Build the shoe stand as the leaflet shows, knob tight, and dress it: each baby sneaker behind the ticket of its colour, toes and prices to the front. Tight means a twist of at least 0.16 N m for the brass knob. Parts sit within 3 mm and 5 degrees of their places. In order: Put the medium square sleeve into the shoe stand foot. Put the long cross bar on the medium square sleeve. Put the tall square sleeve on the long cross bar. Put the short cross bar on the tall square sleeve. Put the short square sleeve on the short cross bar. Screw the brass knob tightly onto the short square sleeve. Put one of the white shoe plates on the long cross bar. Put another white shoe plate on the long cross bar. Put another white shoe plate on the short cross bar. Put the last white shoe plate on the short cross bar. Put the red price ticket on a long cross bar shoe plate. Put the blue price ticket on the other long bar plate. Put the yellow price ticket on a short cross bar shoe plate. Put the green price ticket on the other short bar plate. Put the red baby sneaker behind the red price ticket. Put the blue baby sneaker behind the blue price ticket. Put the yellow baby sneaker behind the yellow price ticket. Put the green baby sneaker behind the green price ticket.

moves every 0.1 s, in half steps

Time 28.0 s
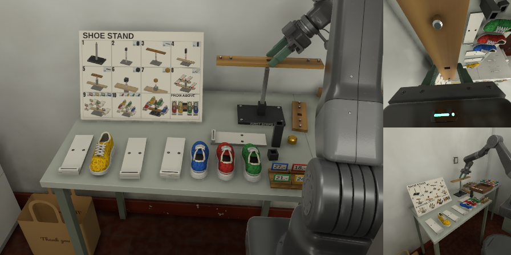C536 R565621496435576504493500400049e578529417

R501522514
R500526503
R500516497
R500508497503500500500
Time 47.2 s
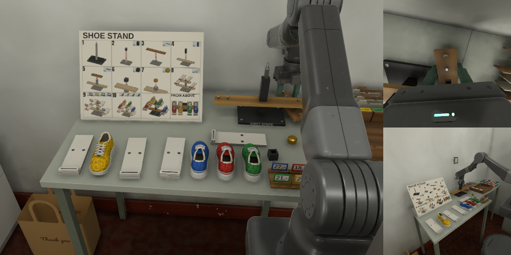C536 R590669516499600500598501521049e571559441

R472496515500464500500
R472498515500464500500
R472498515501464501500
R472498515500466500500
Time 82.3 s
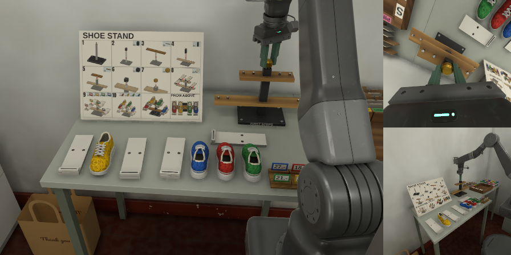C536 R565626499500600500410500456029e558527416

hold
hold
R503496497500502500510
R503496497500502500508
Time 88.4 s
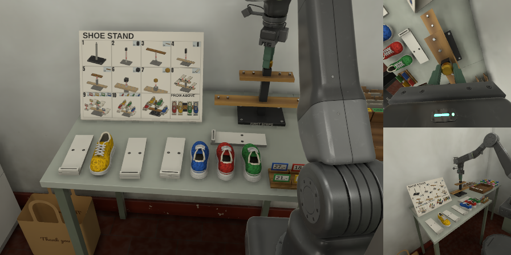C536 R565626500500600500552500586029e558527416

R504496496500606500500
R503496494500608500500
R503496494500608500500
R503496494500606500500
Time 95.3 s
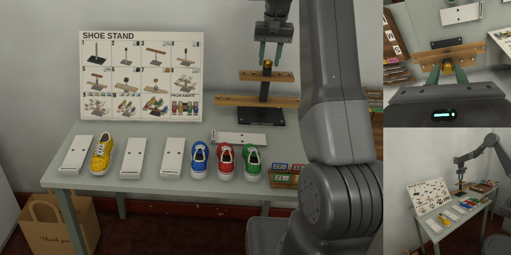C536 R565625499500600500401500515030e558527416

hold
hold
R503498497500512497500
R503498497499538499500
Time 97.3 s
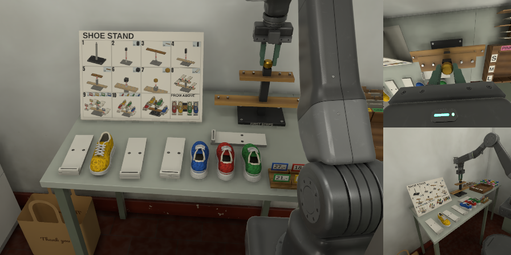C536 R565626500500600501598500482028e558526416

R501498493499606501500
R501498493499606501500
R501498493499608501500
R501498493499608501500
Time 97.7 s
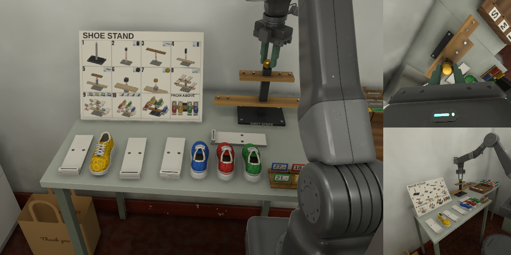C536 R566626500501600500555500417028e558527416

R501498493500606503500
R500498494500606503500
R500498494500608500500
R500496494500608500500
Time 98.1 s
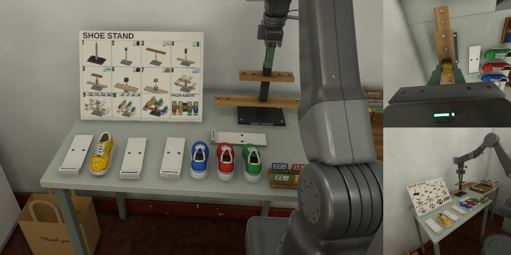C536 R566626499501600500488500401028e558527416

R501496496500606500500
R501496496500606500500
R500496497500602500500
R500496497500586500500
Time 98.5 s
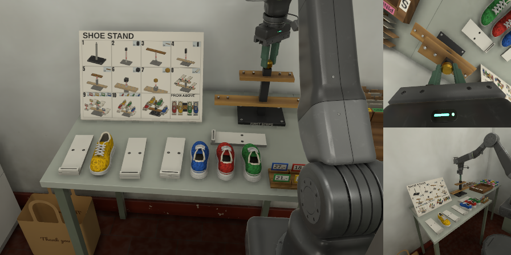C536 R565626499501600500421500439028e558527416

R500496497501562501500
R500496497501532501500
R501496499500510500500
hold
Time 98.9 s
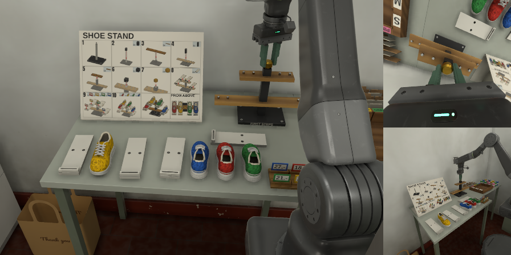C536 R565626499500600500407500464028e558527416

hold
R501496499500500500510
R501496499500500500509
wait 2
R500500497500488500500
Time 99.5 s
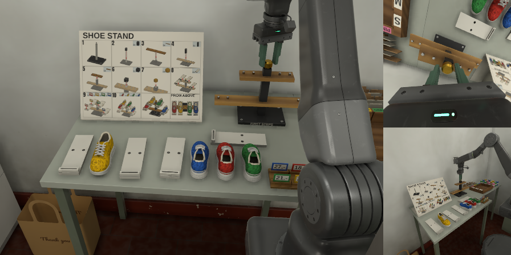C536 R566625499500600500407500464037e558527416

R500500497500462500500
R500498497500434500500
R500498497500412500500
R500500497500400500500
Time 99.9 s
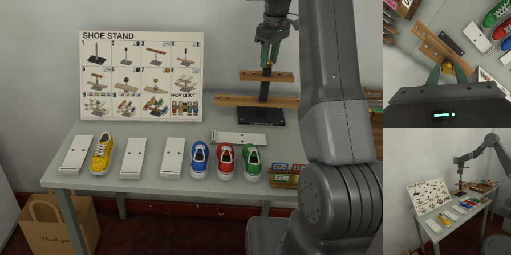C536 R566625499500600500426500433037e558527416

R500500497500396500500
R501498499500394500500
R501498499500394500500
R501498499500394500500
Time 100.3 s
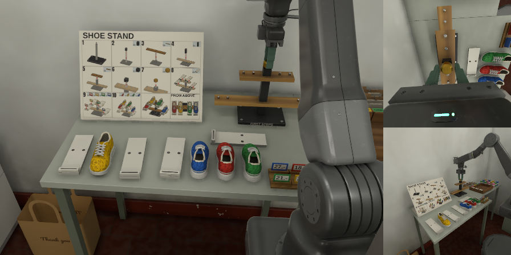C536 R566626499500600500506500400037e558527416

R500498497500394500500
R500498497500394500500
R500498497500394500500
R501498499500396500500
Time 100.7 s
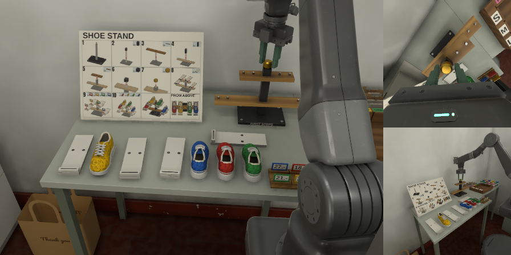C536 R565625499500600500576500435037e558527416

R501498499501396499500
R500500497501394499500
R500498497500394500500
R501498499500394500500
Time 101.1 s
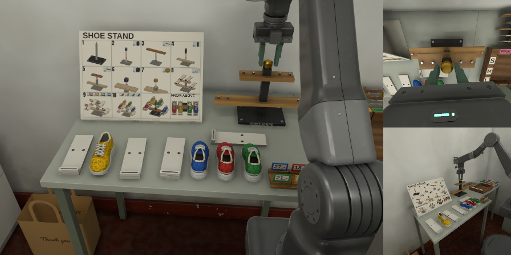C536 R565625499500600500600500510037e558526416

R501498499500394500500
R500498497500394500500
R500498497500394500500
R500500497501394499500
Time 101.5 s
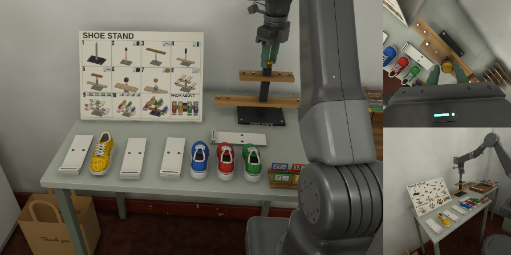C536 R566625499500600500562500579037e558526416

R501500499501396499500
R501498499500396500500
R501498499500394500500
R500498497500394500500
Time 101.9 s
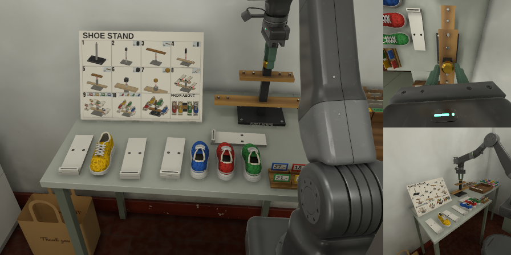C536 R566626499500600500486500599037e558527416

R499498499501394499500
R499498499501394499500
R500498497500394500500
R501498499500400500500
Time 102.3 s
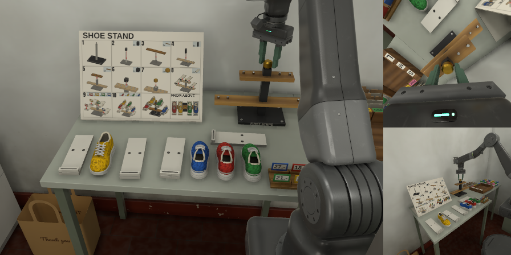C536 R565625499500600500419500559037e558527416

R501498499500416500500
R500498497500438500500
R500498497500468500500
hold
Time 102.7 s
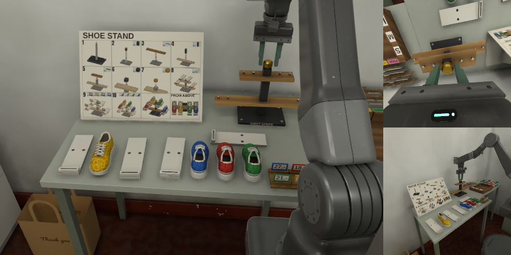C536 R565625499500600500401500516037e558527416

hold
R501500499500500500482
hold
hold
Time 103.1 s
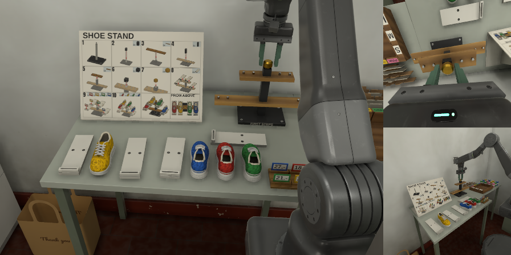C536 R565626499500600499401500515029e558527416

hold
hold
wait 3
R503498497500530500500
R503498497500562500500
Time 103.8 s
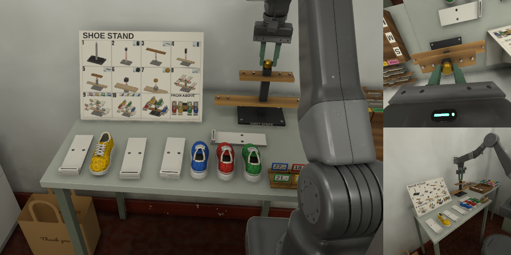C536 R565626499500600499402500518029e558527416

R503498497500586500500
R503498497500600500500
R503498497500606500500
R503498497500608500500
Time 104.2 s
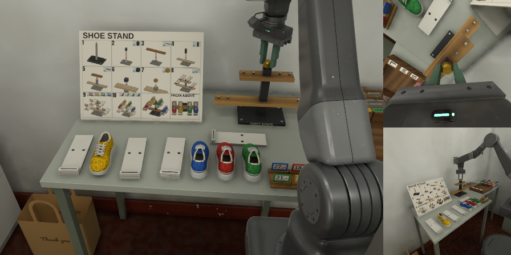C536 R565626499500600500441500581029e558527416

R504496496500610500500
R504496496500610500500
R504496496500608500500
R504496496500608500500
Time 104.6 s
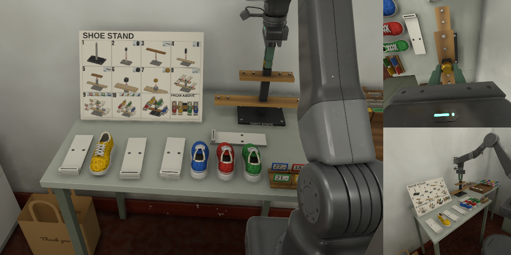C536 R565626500500600500519500598029e558527416

R504496496500608500500
R504496496500608500500
R505496494500608500500
R504496493500610500500
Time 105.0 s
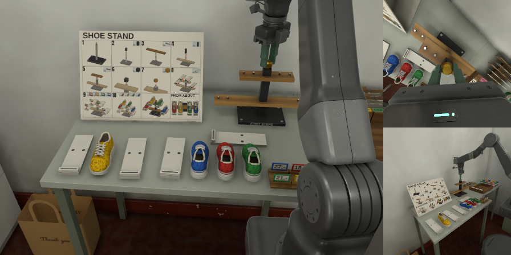C536 R565626500500600500584500554029e558527416

R504496493500610500500
R504496493499608501500
R503496494499608501500
R503496494499608501500
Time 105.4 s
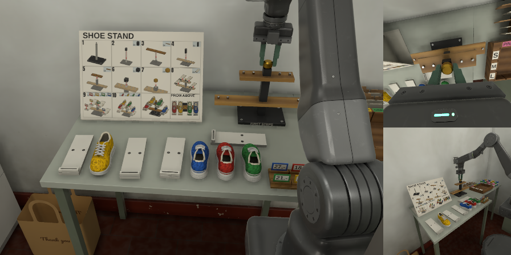C536 R565626500500600501597500475029e558526416

R501496493499608501500
R501496496499610501500
R503496497499610501500
R501498499500482500500
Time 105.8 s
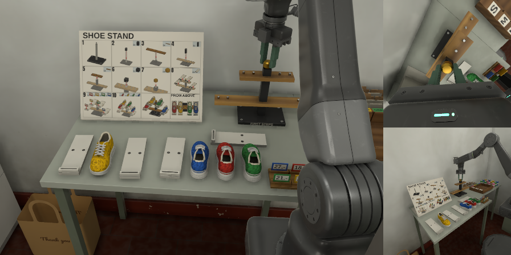C536 R565626499500600500558500419029e558527416

hold
hold
hold
hold
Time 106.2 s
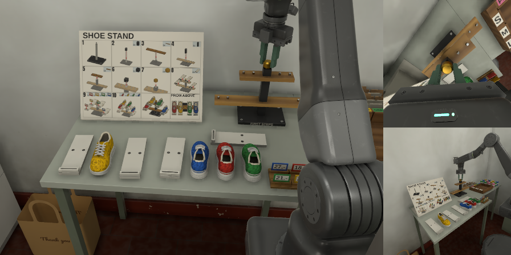C536 R565626499500600500571500430029e558527416

R501498496500516500500
R501498496500538500500
R501498496500554500500
R501498496500566500500
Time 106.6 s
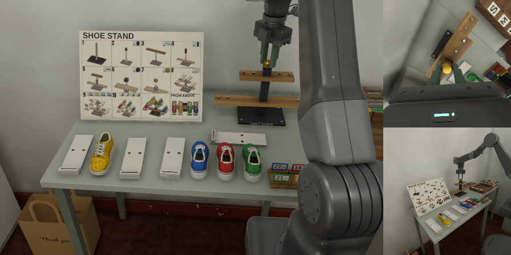C536 R565626499500600500554500416029e558527416

R503498497500570500500
R503498497500570500500
R503498497500562500500
R501498496501550501500
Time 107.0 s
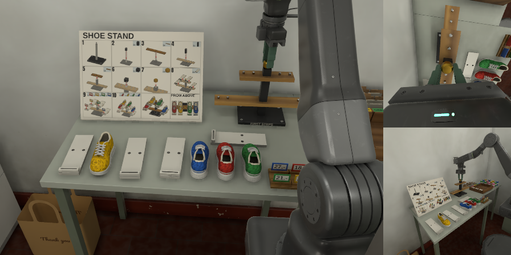C536 R565626500501600500513500401030e558527416

R501498496501528501500
R501498496500512500500
hold
hold
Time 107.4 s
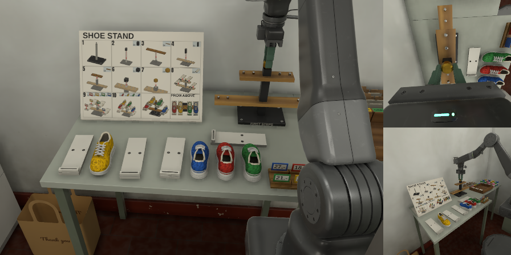C536 R565626500500600500496500400028e558527416

R503498497500516500500
R503498497500530500500
R501498496500536500500
R501498496500536500500
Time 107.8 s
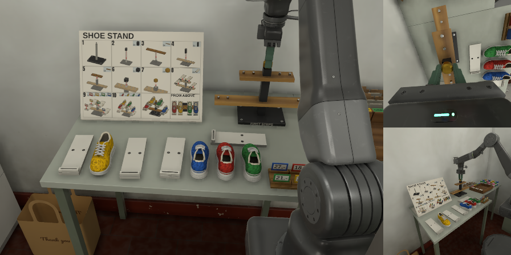C536 R565626499501600501480501402029e558527416

R501498496499524501500
hold
R500498497500504500500
hold
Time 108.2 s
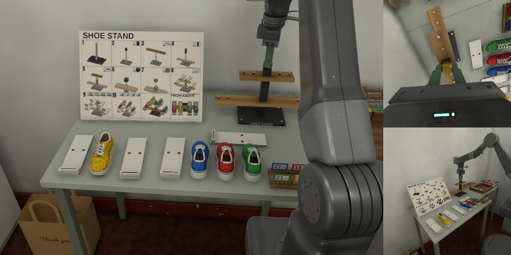C536 R565626499500600500471500404029e558527416

R500498497500502500510
hold
hold
hold
R500496497500502500500
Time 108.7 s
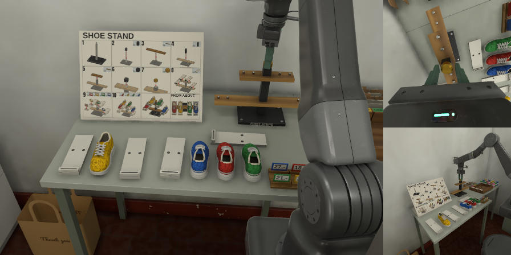C536 R565626499500600500471500404039e558527416

R501482499
R501466496500500500530
R496454480500498500500
R493454461500494500500
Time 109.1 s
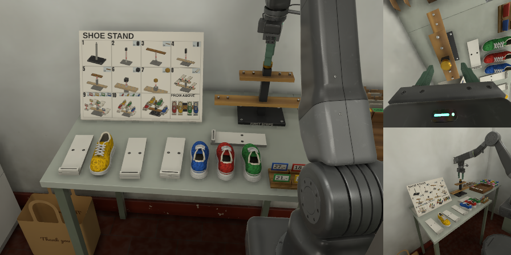C536 R565620498500600500471500404069e558524413

R489478432500488500500
R484508409500484500500
R481524400500482500500
R482532404500484500500
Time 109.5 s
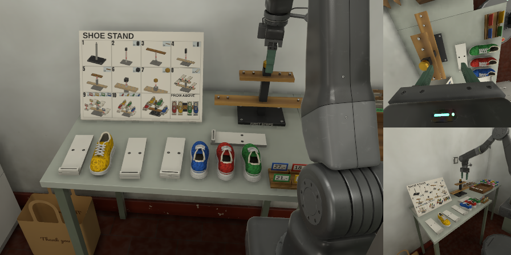C536 R562619480500600500481500402069e558515399

R486544418500486500500
R488556434500488500500
R493568452
R496572469499496501500
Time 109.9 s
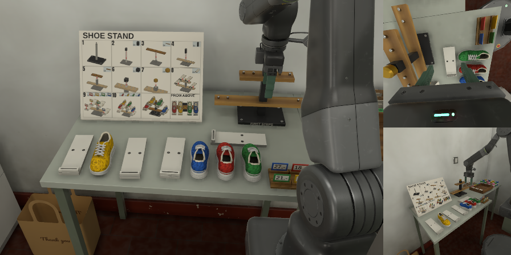C536 R559632465500600500490501401069e556512395

R498574485
R500574494
R500574497
R500572500
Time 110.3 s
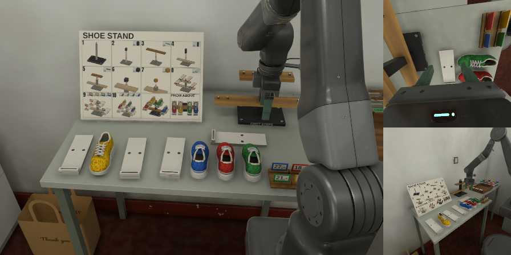C536 R559646464500600500491500400069e554518405

R501568499
R501564499
R500548497
R500530497
